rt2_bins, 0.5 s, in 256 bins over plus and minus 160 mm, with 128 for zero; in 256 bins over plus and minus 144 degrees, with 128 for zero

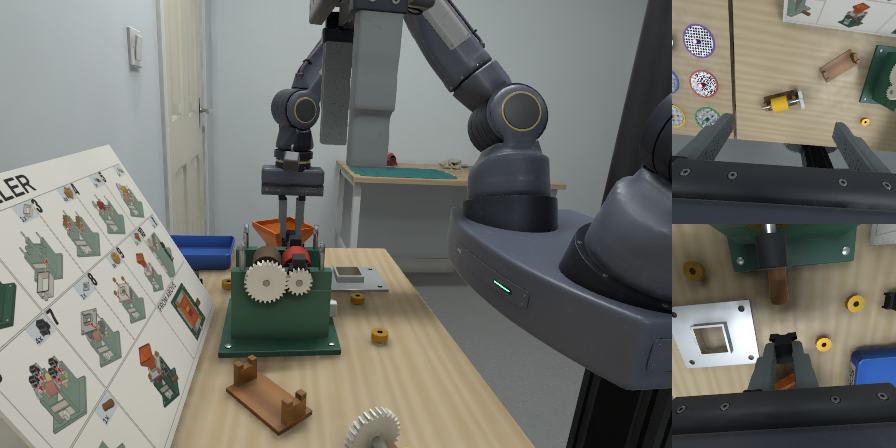R 442 -237 106, 1 0 -100, 100 -1 1, 17. L 438 268 325, 0 0 -100, 0 -100 0, 110. Base. Camera 490 552 345, -16 -95 -27, -99 15 6

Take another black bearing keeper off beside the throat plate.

0 123 113 76 128 128 128 255 128 128 128 128 128 128 0 128 128 128
